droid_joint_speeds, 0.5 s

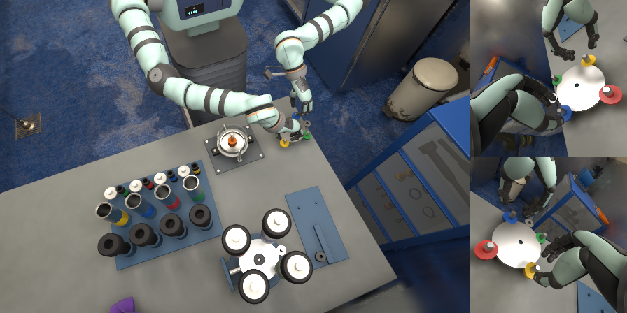R joints 87 17 -51 55 100 -75 -5, 620 86 860, 0 1 -100, 31 95 1, 26, tips 12 20 104, 20 59 105, 6 59 105. L joints 81 60 -69 118 81 -109 130, 537 168 861, 0 0 -100, -95 -31 0, 26, tips 12 -20 105, 20 -58 105, 5 -59 106. Torso joints 168. Base. Camera 942 -194 1578, -40 13 -91, 36 93 -2

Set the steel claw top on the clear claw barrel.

[-0.07, -0.04, -0.03, -0.04, -0.10, 0.09, -0.04, 0.84, 0.000, 0.008, 0.000, 0.000, -0.010, 0.000, 0.000, -0.013, 0.000, -0.12, -0.04, -0.02, -0.07, -0.20, 0.14, -0.12, 0.91, 0.000, -0.012, 0.000, 0.000, 0.015, 0.000, 0.000, 0.018, 0.000, 0.000, 0.000, 0.000, 0.000]
